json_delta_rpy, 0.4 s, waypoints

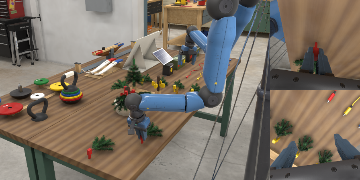R 495 -496 160, 13 0 -99, -67 -74 -9, 94. L 365 306 38, 1 -34 -94, 100 2 0, 13. Base. Camera -234 1297 763, 50 -77 -39, -84 -54 -1

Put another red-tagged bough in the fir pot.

{"right": {"position": {"x": 0.1, "y": 0.0, "z": -0.1}}, "left": {"position": {"x": 0.6, "y": 1.2, "z": 10.4}, "rotation": {"roll": 0.7, "pitch": 0.4, "yaw": 0.5}, "grip": 0.00}, "base": {"forward": 0.1, "left": 0.1, "turn_left": 0.0}}
